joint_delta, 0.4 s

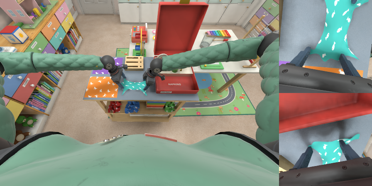R joints 80 40 -113 118 71 -50 -8, 584 -40 775, -1 32 -95, -100 -2 0, 79. L joints 72 50 -102 117 -103 54 -29, 603 124 776, -4 -34 -94, -99 11 0, 85. Torso joints 710. Base. Head 0 60. Camera 125 1 1452, 49 0 -87, 0 -100 0

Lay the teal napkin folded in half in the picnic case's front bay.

R497498499489501499499503 L494506498502479495524504 T499 B500500500
